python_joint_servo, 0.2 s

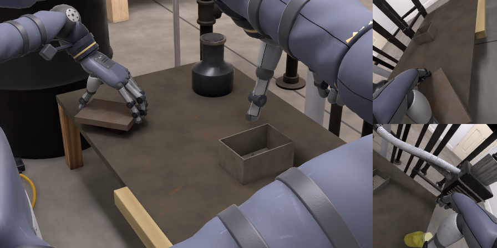R joints 115 11 -81 100 -102 98 -93, 493 51 308, 0 0 -100, 100 0 0, 96, tips 15 -12 123, 21 106 124, 4 106 125, -13 107 122, -28 104 102. L joints 24 77 -20 57 115 -79 -81, 451 620 30, -1 0 -100, -67 74 1, 96, tips 16 25 116, 21 -113 120, 4 -112 121, -13 -112 119, -28 -105 102. Torso joints 14. Camera 46 -516 683, 40 77 -50, 88 -47 -2
right.servo_j([2.000, 0.194, -1.416, 1.739, -1.788, 1.714, -1.631])
right.gripper.move(0.096)
right.move_thumb(0.015, -0.012, 0.123)
right.move_index(0.021, 0.106, 0.124)
right.move_middle(0.004, 0.106, 0.125)
right.move_ring(-0.013, 0.107, 0.122)
right.move_little(-0.028, 0.104, 0.102)
left.servo_j([0.423, 1.345, -0.349, 0.988, 1.999, -1.383, -1.413])
left.gripper.move(0.096)
left.move_thumb(0.016, 0.025, 0.116)
left.move_index(0.021, -0.113, 0.120)
left.move_middle(0.004, -0.112, 0.121)
left.move_ring(-0.013, -0.112, 0.119)
left.move_little(-0.028, -0.105, 0.102)
torso.move(0.014)

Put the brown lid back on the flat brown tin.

right.servo_j([2.000, 0.193, -1.416, 1.738, -1.788, 1.714, -1.631])
left.servo_j([0.425, 1.341, -0.351, 0.986, 1.998, -1.384, -1.414])
left.move_thumb(0.015, 0.001, 0.124)
left.move_index(0.020, -0.094, 0.127)
left.move_middle(0.004, -0.103, 0.124)
left.move_ring(-0.012, -0.108, 0.120)
left.move_little(-0.028, -0.103, 0.103)
